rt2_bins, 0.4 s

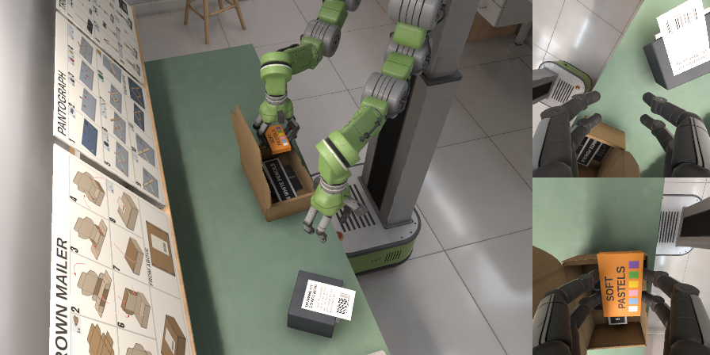R 415 150 913, -1 -1 -100, -100 -3 1, 52, tips 19 -34 146, 18 34 146, -18 34 146, -18 -34 146. L 389 511 953, 0 0 -100, 85 53 0, 59, tips 18 37 146, 18 -37 146, -18 -37 147, -18 37 147. Base. Camera 697 1133 1919, -16 -63 -76, -97 26 -1

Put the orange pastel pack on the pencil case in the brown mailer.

0 130 190 125 128 128 128 179 128 128 128 128 128 128 128 128 128 128 128 128 128 128 128 128 128 128 135 128 128 128 128 128 128 128 128 128 128 128 128 128 128 128
